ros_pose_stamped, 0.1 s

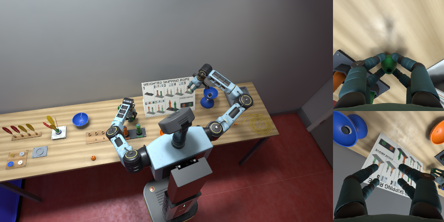R 492 -346 321, 24 10 -97, -39 92 0, 42, tips 19 -29 131, 19 29 131, -19 29 131, -19 -29 131. L 572 124 43, 1 -1 -100, 58 -82 1, 9, tips 19 13 130, 19 -13 130, -19 -12 130, -19 13 130. Base. Camera -336 275 1541, 49 -25 -84, -39 -92 4
right_pose: {position: {x: 0.4924, y: -0.3462, z: 0.3214}, orientation: {x: -0.198, y: 0.971, z: 0.025, w: 0.130}}
right_gripper: {position: 0.0419}
right_thumb: {thumb_x: 0.0189, thumb_y: -0.0289, thumb_z: 0.1313}
right_index: {index_x: 0.0186, index_y: 0.0292, index_z: 0.1309}
right_middle: {middle_x: -0.0186, middle_y: 0.0289, middle_z: 0.1307}
right_ring: {ring_x: -0.0186, ring_y: -0.0293, ring_z: 0.1306}
left_pose: {position: {x: 0.5722, y: 0.1241, z: 0.0431}, orientation: {x: 0.953, y: 0.302, z: 0.003, w: 0.005}}
left_gripper: {position: 0.0095}
left_thumb: {thumb_x: 0.0189, thumb_y: 0.0131, thumb_z: 0.1301}
left_index: {index_x: 0.0186, index_y: -0.0126, index_z: 0.1301}
left_middle: {middle_x: -0.0186, middle_y: -0.0125, middle_z: 0.1298}
left_ring: {ring_x: -0.0186, ring_y: 0.0133, ring_z: 0.1302}
base: {forward: 0.0000, left: 0.0000, turn_left: 0.000}

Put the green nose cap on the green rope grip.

right_pose: {position: {x: 0.4923, y: -0.3462, z: 0.3215}, orientation: {x: -0.198, y: 0.971, z: 0.024, w: 0.129}}
right_gripper: {position: 0.0417}
right_index: {index_x: 0.0186, index_y: 0.0290, index_z: 0.1308}
right_middle: {middle_x: -0.0186, middle_y: 0.0287, middle_z: 0.1307}
left_pose: {position: {x: 0.5530, y: 0.1185, z: 0.1109}, orientation: {x: 0.908, y: 0.419, z: 0.003, w: 0.022}}
left_gripper: {position: 0.0000}
left_thumb: {thumb_x: 0.0190, thumb_y: 0.0085, thumb_z: 0.1286}
left_index: {index_x: 0.0186, index_y: -0.0045, index_z: 0.1271}
left_middle: {middle_x: -0.0186, middle_y: -0.0053, middle_z: 0.1273}
left_ring: {ring_x: -0.0186, ring_y: 0.0052, ring_z: 0.1272}
base: {forward: 0.0000, left: 0.0001, turn_left: 0.000}
